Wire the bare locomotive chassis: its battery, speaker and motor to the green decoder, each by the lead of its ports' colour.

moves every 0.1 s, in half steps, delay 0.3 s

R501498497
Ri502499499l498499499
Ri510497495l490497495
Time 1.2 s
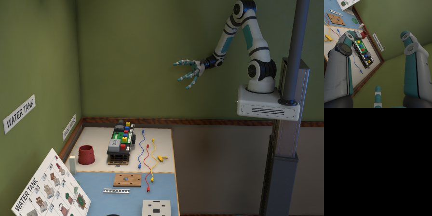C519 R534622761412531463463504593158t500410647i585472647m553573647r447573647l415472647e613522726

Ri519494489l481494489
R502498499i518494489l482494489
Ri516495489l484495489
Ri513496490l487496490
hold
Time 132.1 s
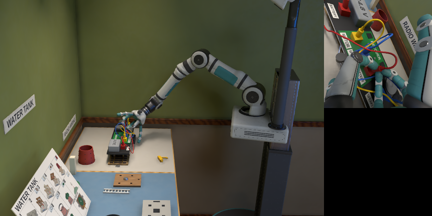C519 R449700725428554456455512588011t500487631i611464630m509511632r494512632l389464630e559590727

Rt500501499i501499500m499499499r499497499l498499499
Rt500508495i500500501m495494495r503492495l500500501
R504502499t500515488i497501503m491488489r507486489l502501503
R504504499t500520482i494502505m488484483r510482483l506502505
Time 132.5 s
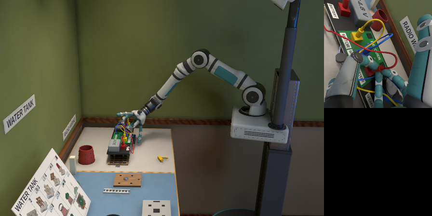C519 R449700725428554456455512588011t500487631i611464630m509511632r494512632l389464630e559590727

R502508499i494502505m488484484l506502505
R502508499i494502505l506502505
R503508501i494502505l506502505
Ri494502505l506502504
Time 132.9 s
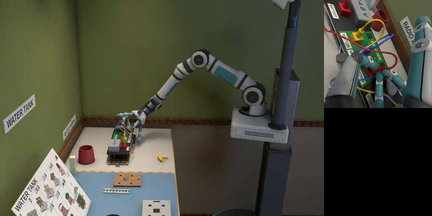C519 R450700724428554456455511588009t500488631i609465633m508510630r497512632l391465633e559590727

Ri494502504l506502504
Ri494502504l506502504
Ri494502504l507502504
Ri494502504l507502504
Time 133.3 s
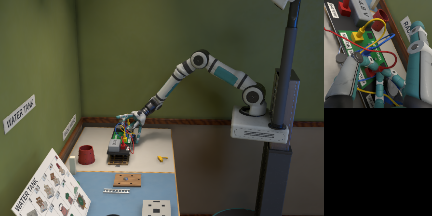C519 R449701724428554456455512588009t500488630i602467638m509509630r498512631l398467638e558591727

Rl507502504
R501504502
R499506504i499500500l507502504
R499508504
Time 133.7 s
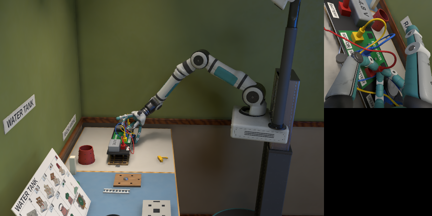C519 R449701724428554456455512588009t500488630i595469643m509509630r498512631l403468641e558591727

R499514504497500499500
R499518504i498501501
R499520504
R499522504496500499500
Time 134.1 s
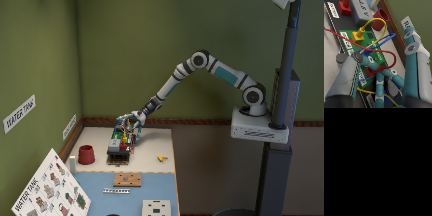C519 R449701724428554456455512588008t500488630i593470644m509509630r498512631l404468642e558591727

hold
hold
hold
hold
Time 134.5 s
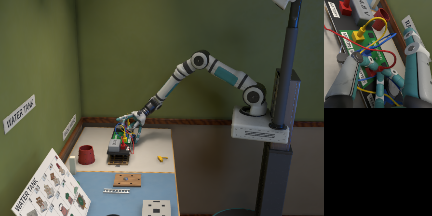C519 R450701724429555456455513588008t500488631i592470644m510508630r499511631l406469643e558592727

R499510503
R501502502
R501498502
R501494502
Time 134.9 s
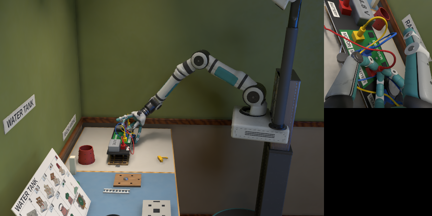C519 R450702724429555456455512589008t500488631i591471645m510508630r499511631l407469643e558592727

hold
hold
Rt500520483i499500500r506482483l493498496
Rl485495489
